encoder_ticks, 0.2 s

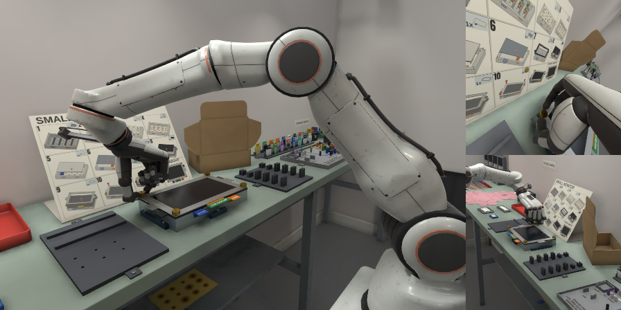R joints -30 32 74 -70 98 74, 680 185 40, 0 -5 -100, 40 -91 4, 13, tips 24 43 154, 25 90 157, 9 63 98, -14 57 86, -31 57 77. Torso joints 355. Base. Camera 11 531 339, 66 -71 -25, -73 -68 -2
1712,2414,2891,1256,3165,2893,13,24,43,154,25,90,157,9,63,98,-14,57,86,-31,57,77,355,0,0,2048

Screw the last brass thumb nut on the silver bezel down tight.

1725,2315,3038,1317,2918,2848,12,24,43,154,24,90,157,9,63,101,-14,56,91,-31,56,82,355,0,0,2048
